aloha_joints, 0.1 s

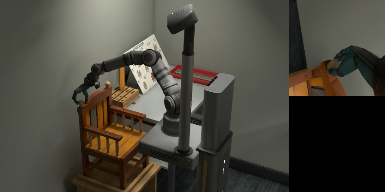R joints 28 43 40 82 -6 33 -34, 608 68 523, -2 0 -100, 81 59 -1, 30, tips 14 17 105, 18 60 105, 3 58 105. Torso joints 569. Base. Camera -818 1865 1782, 44 -77 -47, -87 -50 0
[0.480, 0.752, 0.691, 1.425, -0.111, 0.574, -0.602, 0.37, 0.014, 0.017, 0.105, 0.018, 0.060, 0.105, 0.003, 0.058, 0.105, 0.569, 0.000, 0.000, 0.000]

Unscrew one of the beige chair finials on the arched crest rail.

[0.050, 0.555, 0.189, 1.575, -0.222, 0.390, 0.155, 0.38, 0.014, 0.017, 0.105, 0.018, 0.060, 0.105, 0.003, 0.060, 0.105, 0.569, 0.000, 0.000, 0.000]
